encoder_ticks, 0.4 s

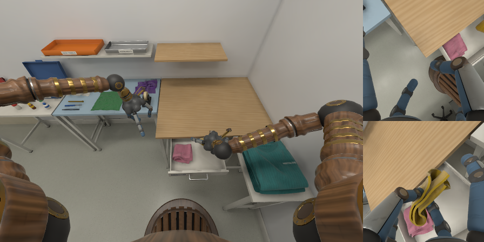R joints 47 82 -138 132 7 -75 -65, 563 -189 877, 65 0 -76, -76 1 -65, 4, tips 0 -12 180, 116 0 177, 1 12 180, -116 0 177. L joints 55 93 -110 106 -84 57 -32, 662 244 988, 4 -25 -97, 19 -95 26, 50, tips 0 35 179, 146 0 157, -1 -35 179, -146 0 157. Torso joints 421. Base. Head 0 52. Camera 112 0 1658, 61 0 -79, 0 -100 0
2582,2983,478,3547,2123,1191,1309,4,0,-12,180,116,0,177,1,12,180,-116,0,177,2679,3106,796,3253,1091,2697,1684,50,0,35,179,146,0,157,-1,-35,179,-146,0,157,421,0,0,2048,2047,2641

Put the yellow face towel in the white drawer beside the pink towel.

2597,2984,460,3528,2118,1229,1307,0,0,18,159,115,0,177,0,-29,147,-116,0,177,2679,3106,796,3253,1091,2697,1684,50,0,35,179,147,0,157,-1,-35,179,-146,0,158,421,0,0,2048,2048,2641
